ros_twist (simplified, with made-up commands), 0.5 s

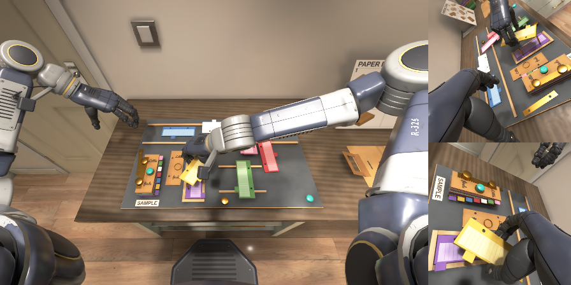R 381 52 980, -1 -1 -100, 50 87 -1, 49, tips 15 14 124, 23 79 125, 6 79 125, -10 42 57, -22 41 52. L 472 312 1066, 0 0 -100, -9 100 0, 96, tips 15 12 123, 21 -106 124, 4 -106 125, -13 -107 122, -28 -104 102. Base. Head 0 54. Camera 107 1 1479, 58 0 -81, 0 -100 0

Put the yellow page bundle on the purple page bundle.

right_twist: {linear: {x: -0.036, y: 0.028, z: -0.018}, angular: {x: 0.02, y: 0.00, z: 0.93}}
right_gripper: {position: 0.035}
right_thumb: {thumb_x: 0.000, thumb_y: 0.000, thumb_z: 0.000}
right_index: {index_x: 0.000, index_y: 0.000, index_z: 0.000}
right_middle: {middle_x: 0.000, middle_y: 0.000, middle_z: 0.000}
right_ring: {ring_x: 0.000, ring_y: 0.000, ring_z: 0.000}
right_little: {little_x: 0.000, little_y: 0.000, little_z: 0.000}
left_twist: {linear: {x: 0.000, y: 0.001, z: 0.000}, angular: {x: 0.00, y: 0.00, z: 0.00}}
left_gripper: {position: 0.096}
left_thumb: {thumb_x: 0.000, thumb_y: 0.000, thumb_z: 0.000}
left_index: {index_x: 0.000, index_y: 0.000, index_z: 0.000}
left_middle: {middle_x: 0.000, middle_y: 0.000, middle_z: 0.000}
left_ring: {ring_x: 0.000, ring_y: 0.000, ring_z: 0.000}
left_little: {little_x: 0.000, little_y: 0.000, little_z: 0.000}
cmd_vel: {linear: {x: 0.000, y: 0.000}, angular: {z: 0.000}}
head: {pan: 0.00, tilt: 0.00}
